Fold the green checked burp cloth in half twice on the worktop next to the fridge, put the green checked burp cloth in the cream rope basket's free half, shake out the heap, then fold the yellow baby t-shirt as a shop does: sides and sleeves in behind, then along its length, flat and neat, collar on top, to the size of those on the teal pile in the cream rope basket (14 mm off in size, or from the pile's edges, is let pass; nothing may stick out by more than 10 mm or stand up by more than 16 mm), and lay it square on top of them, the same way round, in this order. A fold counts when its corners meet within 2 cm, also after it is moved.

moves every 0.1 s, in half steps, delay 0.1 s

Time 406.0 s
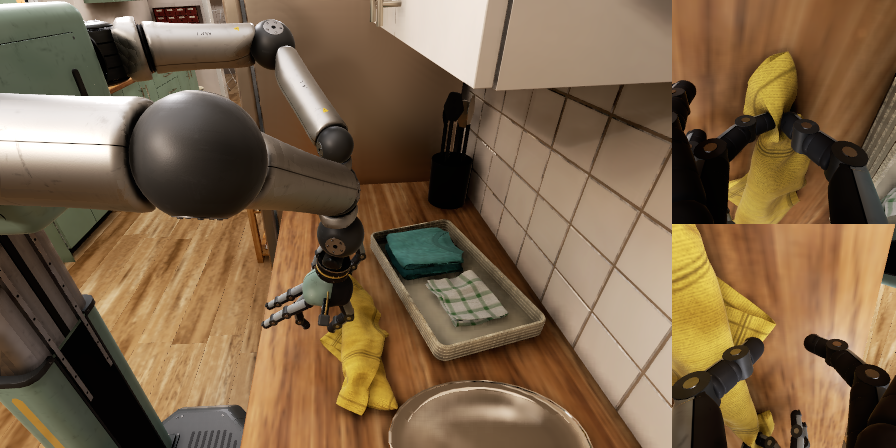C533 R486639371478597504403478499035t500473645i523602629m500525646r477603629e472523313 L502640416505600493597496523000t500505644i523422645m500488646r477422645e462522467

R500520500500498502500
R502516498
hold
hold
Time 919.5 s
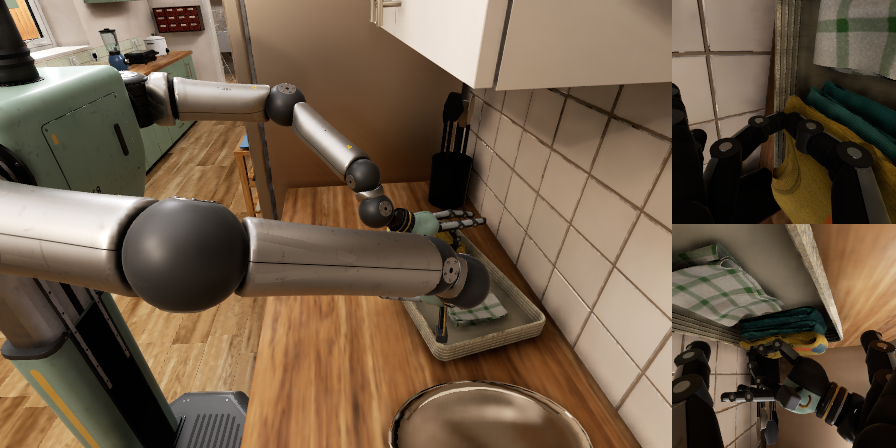C533 R545626382508571570401500512127t500425645i523602629m500574647r477603629e466543309 L567629425583553517448585489000t500509645i523411640m500497647r477422645e465555471

L498502500499500506500
L498502500499502508500
L498502502499500508500
L498504502499500508500
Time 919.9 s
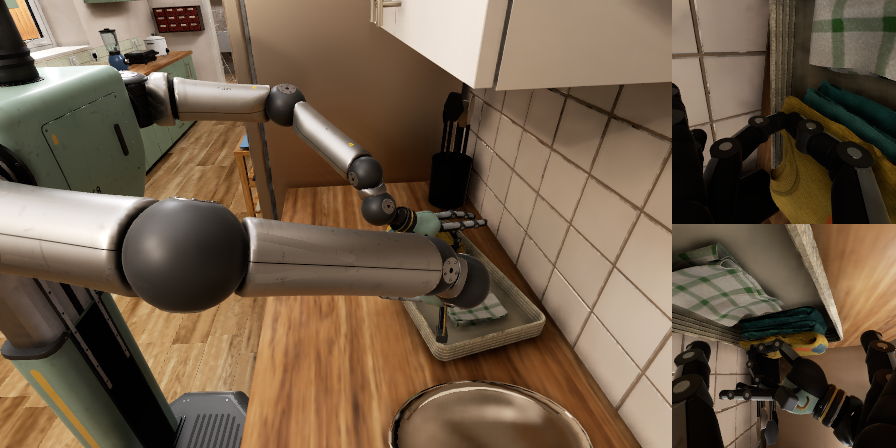C533 R545626382508571570401500512127t500425645i523602629m500574647r477603629e466543309 L567630425581557516444582489000t500509645i523411640m500497647r477422645e465555471

L498504500499500508500
L498502500499500506500
hold
hold
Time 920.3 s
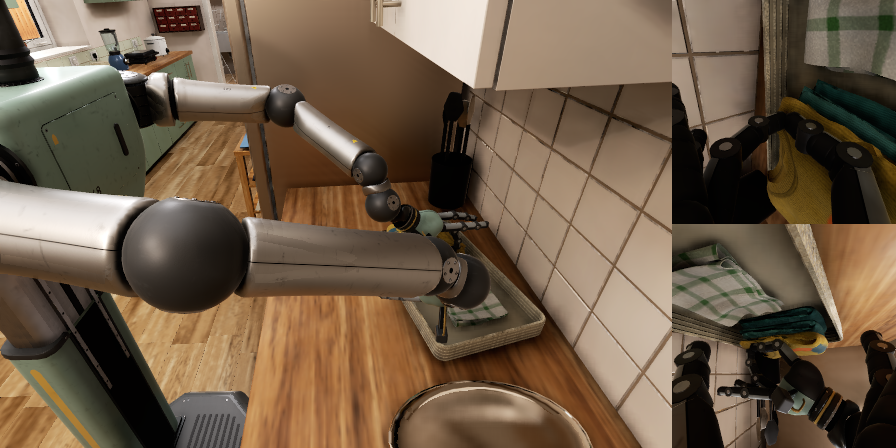C533 R545626382508571570401500512127t500425645i523602629m500574647r477603629e466543309 L568631425578561515440579488000t500508645i523411640m500497647r477422645e466556470

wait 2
L496496500e503494492
L496490500
L496480498500500500500
L494472499
